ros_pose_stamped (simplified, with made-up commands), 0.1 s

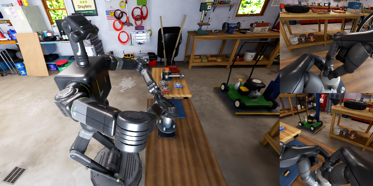R 465 -1 177, -8 49 -87, 98 17 0, 0, tips 15 43 124, 24 50 126, 6 50 123, -10 42 60, -22 40 55. L 469 4 145, -2 -63 -78, -100 4 0, 50, tips 17 -13 125, 24 -78 125, 6 -78 125, -10 -43 56, -22 -42 51. Base. Camera 349 -615 776, -8 81 -57, 100 7 -4
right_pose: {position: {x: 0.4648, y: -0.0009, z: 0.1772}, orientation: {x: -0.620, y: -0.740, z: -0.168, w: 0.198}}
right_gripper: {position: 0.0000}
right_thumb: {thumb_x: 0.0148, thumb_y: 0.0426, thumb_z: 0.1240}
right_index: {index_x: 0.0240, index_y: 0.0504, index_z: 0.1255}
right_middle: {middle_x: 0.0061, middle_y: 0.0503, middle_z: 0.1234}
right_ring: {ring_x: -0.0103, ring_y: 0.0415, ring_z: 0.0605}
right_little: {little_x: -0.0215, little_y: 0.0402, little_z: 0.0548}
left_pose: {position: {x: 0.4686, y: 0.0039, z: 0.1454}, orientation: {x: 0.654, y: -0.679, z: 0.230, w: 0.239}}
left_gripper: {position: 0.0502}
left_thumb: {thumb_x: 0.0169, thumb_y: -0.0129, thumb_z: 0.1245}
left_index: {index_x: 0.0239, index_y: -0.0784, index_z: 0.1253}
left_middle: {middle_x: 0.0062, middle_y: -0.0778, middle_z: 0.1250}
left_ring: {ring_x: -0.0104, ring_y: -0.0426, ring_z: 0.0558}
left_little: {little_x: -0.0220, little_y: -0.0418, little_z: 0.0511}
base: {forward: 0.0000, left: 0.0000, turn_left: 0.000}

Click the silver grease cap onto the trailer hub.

right_pose: {position: {x: 0.4603, y: -0.0020, z: 0.1619}, orientation: {x: -0.621, y: -0.740, z: -0.165, w: 0.198}}
right_thumb: {thumb_x: 0.0156, thumb_y: 0.0463, thumb_z: 0.1228}
right_index: {index_x: 0.0232, index_y: 0.0479, index_z: 0.1246}
right_middle: {middle_x: 0.0061, middle_y: 0.0503, middle_z: 0.1245}
right_ring: {ring_x: -0.0105, ring_y: 0.0418, ring_z: 0.0604}
right_little: {little_x: -0.0204, little_y: 0.0402, little_z: 0.0546}
left_pose: {position: {x: 0.4686, y: 0.0037, z: 0.1437}, orientation: {x: 0.655, y: -0.679, z: 0.229, w: 0.240}}
left_gripper: {position: 0.0352}
left_thumb: {thumb_x: 0.0181, thumb_y: -0.0549, thumb_z: 0.1116}
left_index: {index_x: 0.0218, index_y: -0.0568, index_z: 0.1204}
left_middle: {middle_x: 0.0061, middle_y: -0.0578, middle_z: 0.1190}
left_ring: {ring_x: -0.0102, ring_y: -0.0425, ring_z: 0.0559}
left_little: {little_x: -0.0214, little_y: -0.0413, little_z: 0.0514}
base: {forward: 0.0001, left: 0.0000, turn_left: 0.000}
